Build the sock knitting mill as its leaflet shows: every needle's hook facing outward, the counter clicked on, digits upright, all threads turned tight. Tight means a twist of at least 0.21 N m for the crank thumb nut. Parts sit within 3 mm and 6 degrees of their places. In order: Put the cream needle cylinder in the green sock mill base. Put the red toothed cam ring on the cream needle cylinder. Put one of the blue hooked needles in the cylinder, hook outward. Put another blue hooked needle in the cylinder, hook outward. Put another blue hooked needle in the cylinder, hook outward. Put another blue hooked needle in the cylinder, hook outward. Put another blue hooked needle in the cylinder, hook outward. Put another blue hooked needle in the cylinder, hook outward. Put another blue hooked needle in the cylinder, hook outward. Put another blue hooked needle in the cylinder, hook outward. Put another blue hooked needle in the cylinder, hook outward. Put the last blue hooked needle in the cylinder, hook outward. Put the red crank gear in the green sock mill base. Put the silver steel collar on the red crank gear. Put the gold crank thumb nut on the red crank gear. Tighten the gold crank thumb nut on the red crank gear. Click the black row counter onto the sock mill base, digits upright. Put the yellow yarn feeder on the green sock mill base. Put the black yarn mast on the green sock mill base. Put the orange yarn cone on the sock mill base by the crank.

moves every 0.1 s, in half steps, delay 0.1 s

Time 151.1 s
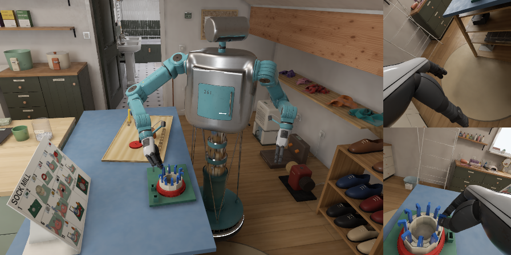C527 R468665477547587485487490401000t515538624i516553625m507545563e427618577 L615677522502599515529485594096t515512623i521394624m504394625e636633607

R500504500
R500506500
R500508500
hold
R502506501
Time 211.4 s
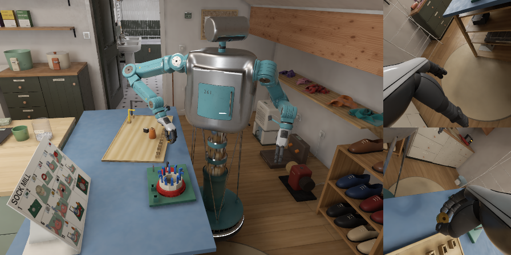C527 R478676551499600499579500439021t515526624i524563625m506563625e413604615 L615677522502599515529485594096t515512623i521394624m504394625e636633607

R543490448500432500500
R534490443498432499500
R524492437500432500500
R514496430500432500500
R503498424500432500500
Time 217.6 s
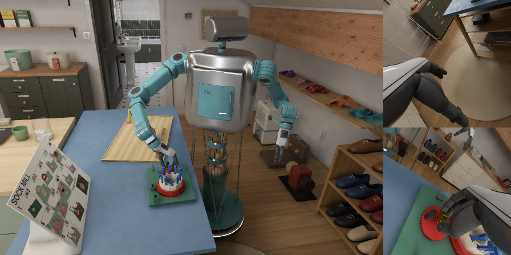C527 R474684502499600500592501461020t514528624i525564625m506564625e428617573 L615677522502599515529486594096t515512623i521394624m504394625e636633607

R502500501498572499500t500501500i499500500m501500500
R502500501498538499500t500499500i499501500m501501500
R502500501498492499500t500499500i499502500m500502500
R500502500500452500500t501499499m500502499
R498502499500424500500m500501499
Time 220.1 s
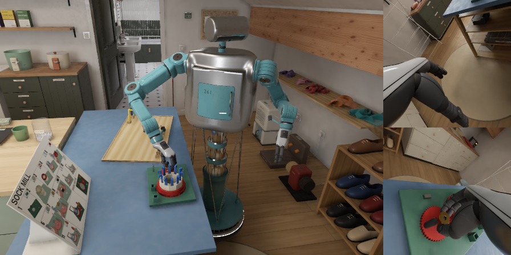C527 R474684503499600500579501438025t513525624i524565625m507566624e425615577 L615677522502599515529486594096t515512623i521394624m504394625e636633607

R500500500500416500500
R501498498500404500500t500501500
R501498498500398500500
R500500500500394500500e572486411
R500500500502394501500t502499501m500501501
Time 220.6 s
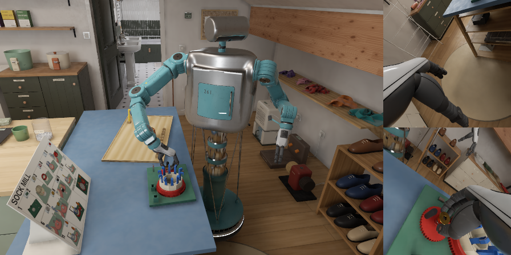C527 R474684503501600499597500525026t513525624i524566625m506566624e439615559 L615677522502599515529485594096t515512623i521394624m504394625e636633607

R501498498500408503500i500501501
R501498498500430503500t502507499i499497500m500498500
R499500502500458503500t502515496i499493498m500493498
Rt502519495i499491497m500492497
R500502500
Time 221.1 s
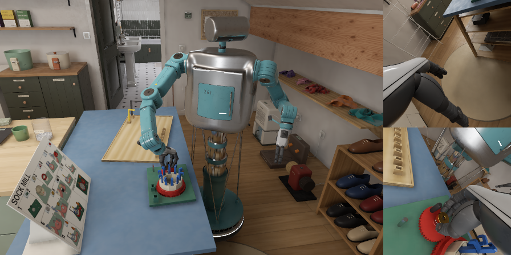C527 R474684503501600500571500571022t516527624i524564625m506564624e453612547 L615677522502599515529485594096t515512623i521394624m504394625e636633607

Rt501518495i499493498m500494498
hold
hold
R500500500500514500500
R500500500500536500500t500514497i499494499m499496499
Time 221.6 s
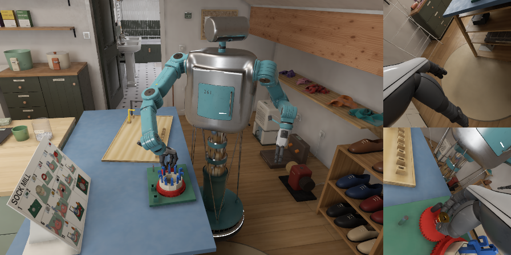C527 R474684502500600500571500570021t516528624i524564625m507564624e452612548 L615677522502599515529485594096t515512623i521394624m504394625e636633607

R500502500500566500500t501512497i499495499e437508545
R500502500499590502500
R500502500498602499500t502513496i499494498
R500502500498606499500t502515496i499493498m500495498
R500502500498604499500t502517495m500494498e434502581
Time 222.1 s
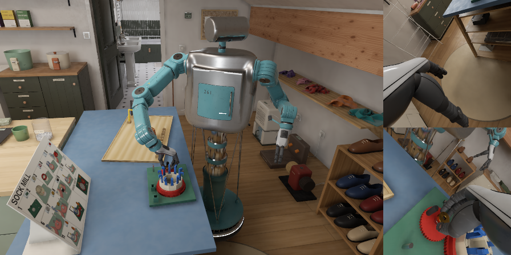C527 R474684502499600500600501505021t515528624i524564625m506564624e433616565 L614677522502599515529486594096t515512623i521394624m504394625e636633607

R500502500498598499500i498492498
R500502500498586499500t501509498i499496499m500497499
R500500500498570499500t500501500i500499500m500499500
R500500500500538497500t500499500i500501500m500501500
R500502500501492498500t501499500i500502500m500502500
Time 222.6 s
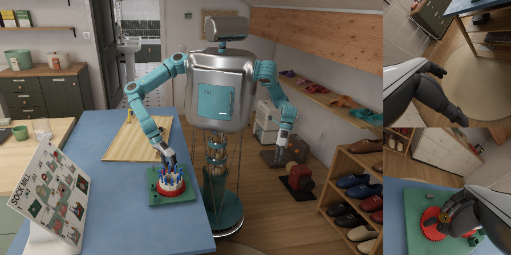C527 R474684502499600500576500434023t514527624i524564625m506565625e424614577 L615677522502599515529485594096t515512623i521394624m504394625e636633607

R500502500500454500500t501498500i500503500m500502500
R500502500500426500500
R500500500500410500500i500501500
R501498498500402500500
R501498498500396500500e568490416
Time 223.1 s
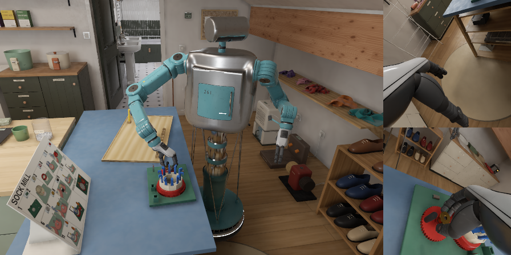C527 R474684503500600499600500494027t514525624i524567625m506567625e432615566 L615677522502599515529485594096t515512623i521394624m504394625e636633607

R501500498502394501500i500501500m500501500
R500498500500398503500t501504500i499497500m501498500
R500498500500416503500t501505500m501497500
R500498500502446501500t500502500i499500500m501500500
R500500500502492501500t500508498i500498499m500499499
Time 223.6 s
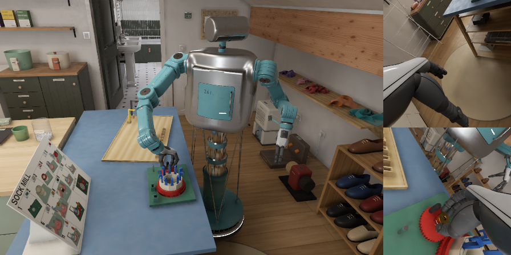C527 R475684502501600500575500566025t516525625i524566625m507565625e451612548 L615677522502599515529485594096t515512623i521394624m504394625e636633607

R500502500500536503500t501514496i499495498m499496498
R499502502500574503500t501515496i499494498m499495498e428508553
R499500502500598500500t502516495i499494498m500495498
R500500503500606500500i499493498m500495498
R500500503500606500500t504517495i499492498m500494498e426504585
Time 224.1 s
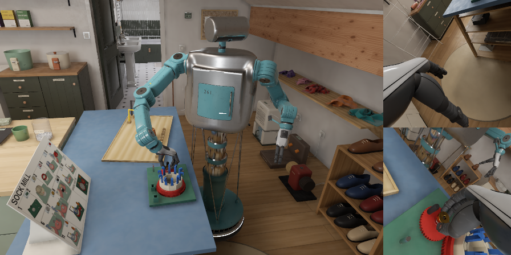C527 R474684502499600500600501508022t513528624i523565624m506565624e435615562 L614677522502599515529485594096t515512623i521394624m504394625e636633607

R500500503498602499500
R500500503498596499500t504514497i499493499
R502500501498582499500t501506499i500497500m500498500
R502500501500562497500t500499500i500500499m500501500
R502500501500522497500t500499500i500501500e491492508
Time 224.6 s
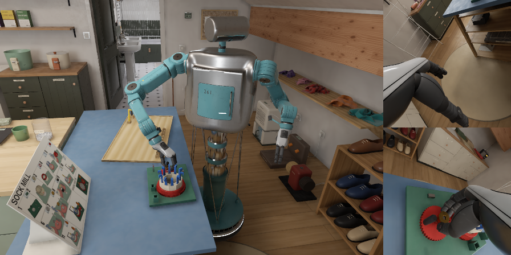C527 R474684502499600500576501435023t513527624i524565625m506565624e424613577 L615677522502599515529485594096t515512623i521394624m504394625e636633607

R502500501498476499500i500501500
R500502500499440502500
R500500500500420500500
R501500498500406500500
R501500498500398500500
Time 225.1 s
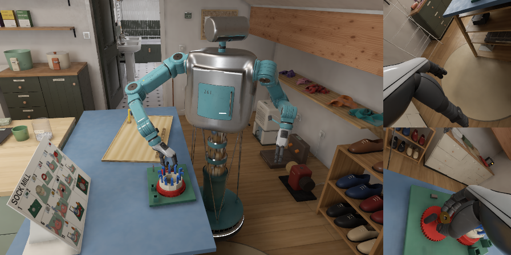C527 R474684503499600500596500473025t514526624i524567625m506566624e430614568 L615677522502599515529485594096t515512623i521394624m504394625e636633607

R500498500500394500500
R502498501502394501500
R501500498500406503500t501500500m500502501
R501500498500426503500t501507499i500498500m500499500
Rt502515497i499494499m500496499
